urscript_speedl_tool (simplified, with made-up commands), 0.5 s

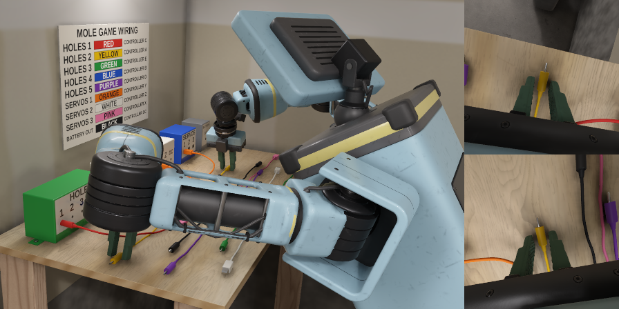R 16 488 1460, 10 96 28, 94 0 -34, 23. L -195 489 881, -12 95 -28, -94 -1 35, 23. Base. Camera 506, 2 30 96, 100 -6 0

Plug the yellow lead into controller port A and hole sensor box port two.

right: speedl(in_tool([-0.002, 0.000, 0.007, 0.00, 0.00, 0.00]), a=5)
right: rq_move(255)
left: speedl(in_tool([-0.001, 0.001, 0.007, 0.00, 0.00, 0.00]), a=5)
left: rq_move(255)
set_base([0.000, 0.000, 0.000])
